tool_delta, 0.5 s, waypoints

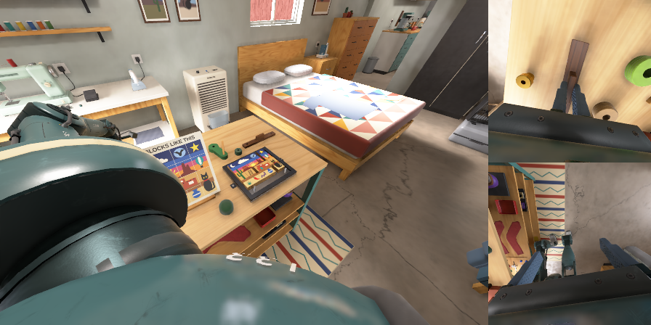R 375 253 33, 0 100 0, 77 0 -64, 110. L -522 534 517, 0 100 0, 71 0 -71, 11. Base. Head 39 44. Camera 572, 0 69 72, 100 0 0

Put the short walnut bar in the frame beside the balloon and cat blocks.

L499499476500500500489
